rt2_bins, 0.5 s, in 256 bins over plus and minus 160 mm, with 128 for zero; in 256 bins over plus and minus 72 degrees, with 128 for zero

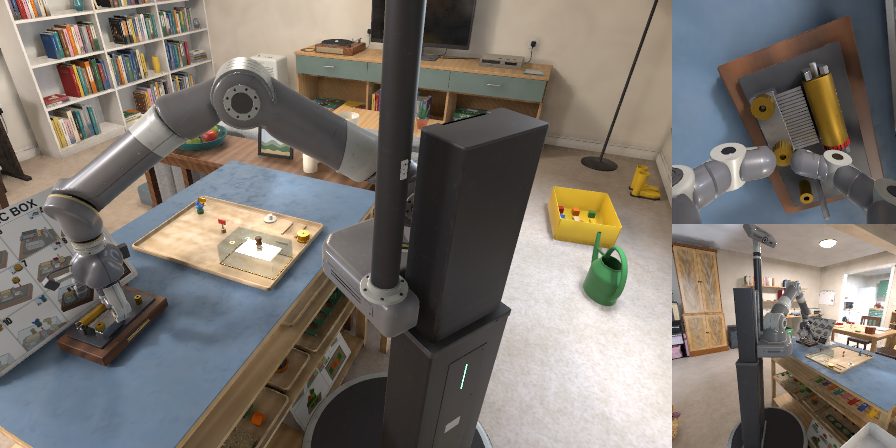R 338 601 874, 0 0 -100, 97 24 0, 11, tips 0 -19 158, 30 114 166, 0 15 160, -30 119 162. Base. Camera -539 561 1566, 72 -45 -54, -53 -85 0

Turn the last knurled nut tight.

0 128 128 128 128 128 178 224 128 125 128 128 130 126 128 131 128 128 129 127 128 128 128
